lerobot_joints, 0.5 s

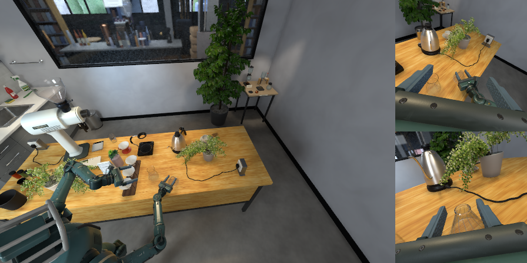R joints 49 20 -68 72 -33 -40 -90, 697 -94 79, 98 10 -15, 11 -99 2, 60. L joints 100 36 -75 125 49 -78 -110, 487 32 378, 83 -34 -44, -39 -92 -1, 110. Torso joints 496. Base. Camera 279 -607 1274, 61 36 -70, 50 -86 0
{"right_j1.pos": 48.7, "right_j2.pos": 20.5, "right_j3.pos": -68.3, "right_j4.pos": 72.3, "right_j5.pos": -32.7, "right_j6.pos": -40.4, "right_j7.pos": -90.0, "right_grip.pos": 55, "left_j1.pos": 100.1, "left_j2.pos": 36.1, "left_j3.pos": -75.5, "left_j4.pos": 125.4, "left_j5.pos": 48.9, "left_j6.pos": -77.6, "left_j7.pos": -110.4, "left_grip.pos": 100, "t1.pos": 496.4, "forward.pos": 0.0, "left.pos": 0.0, "turn_left.pos": 0.0}

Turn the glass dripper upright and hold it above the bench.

{"right_j1.pos": 49.6, "right_j2.pos": 19.2, "right_j3.pos": -68.2, "right_j4.pos": 69.3, "right_j5.pos": -32.4, "right_j6.pos": -38.9, "right_j7.pos": -89.9, "right_grip.pos": 6, "left_j1.pos": 100.0, "left_j2.pos": 36.2, "left_j3.pos": -75.5, "left_j4.pos": 125.4, "left_j5.pos": 48.9, "left_j6.pos": -77.5, "left_j7.pos": -110.5, "left_grip.pos": 100, "t1.pos": 496.3, "forward.pos": 0.0, "left.pos": 0.0, "turn_left.pos": 0.0}
